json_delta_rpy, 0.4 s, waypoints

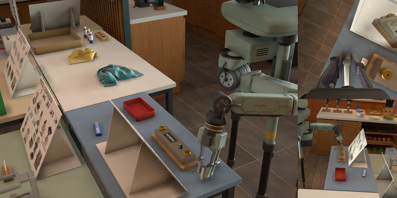R 524 349 843, 26 18 -95, 56 -83 0, 22. Base. Camera 951 1172 1621, -24 -85 -47, -95 29 -4

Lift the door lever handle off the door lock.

{"arm": {"position": {"x": 0.3, "y": -0.6, "z": -7.0}, "rotation": {"roll": 0.0, "pitch": 0.1, "yaw": -0.1}, "grip": 0.11}}
